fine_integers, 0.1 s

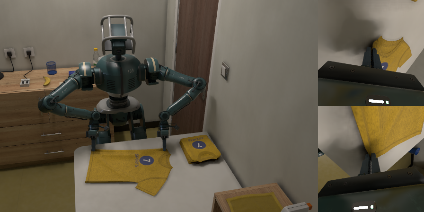R 310 -210 803, 49 -11 -86, 85 -18 50, 5. L 398 222 802, 49 -8 -87, 85 -18 50, 4. Base. Camera 1935 -244 2077, -83 23 -51, 24 97 3
31024,-21011,80325,20890,16951,4506,490,39792,22214,80229,21006,17128,4765,371,0,0,0

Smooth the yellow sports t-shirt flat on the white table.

31044,-21041,80313,20969,16987,4523,990,39815,22237,80236,21078,17063,4622,1871,-9,-3,-1
